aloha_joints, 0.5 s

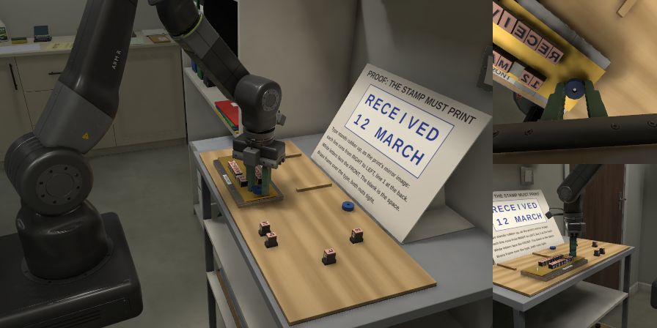R joints -15 38 102 0 40 -22, 484 45 47, 1 0 -100, 60 -80 0, 26. Torso joints 485. Base. Camera 109 -727 554, 36 81 -46, 91 -41 0
[-0.258, 0.655, 1.778, 0.003, 0.702, -0.382, 0.23, 0.485, 0.000, 0.000, 0.000]

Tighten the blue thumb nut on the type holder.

[-0.258, 0.659, 1.774, 0.000, 0.707, 0.746, 0.15, 0.485, 0.000, 0.000, 0.000]
